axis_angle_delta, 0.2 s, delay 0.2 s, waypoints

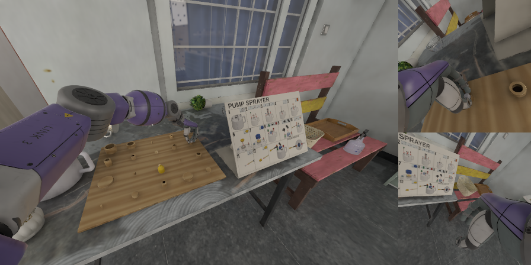R 522 -301 302, 0 0 -100, 100 0 0, 36, tips 14 21 124, 23 72 125, 7 72 125, -10 40 66. L 710 323 33, 0 0 -100, -93 37 0, 8, tips 15 -33 124, 23 -59 125, 6 -54 125, -10 -40 65. Base. Head 25 32. Camera 203 38 441, 77 36 -53, 43 -90 0

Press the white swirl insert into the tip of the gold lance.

right position: 0.0 0.0 0.0; rotation: 0.55 -0.47 -0.69 0.5; gripper: 3.7; thumb: 0.0 -0.1 0.0; index: 0.1 0.0 0.1; middle: 0.0 0.0 0.0; ring: 0.0 0.0 -0.1
left position: 0.0 -0.1 0.2; rotation: -0.02 -0.01 1.00 0.3; gripper: 0.0; thumb: 0.1 -0.6 -0.2; index: -0.1 0.4 -0.1; middle: -0.1 0.5 -0.3; ring: 0.0 0.0 -0.4
base: 0.0 0.0 0.0
head: -0.1 0.0
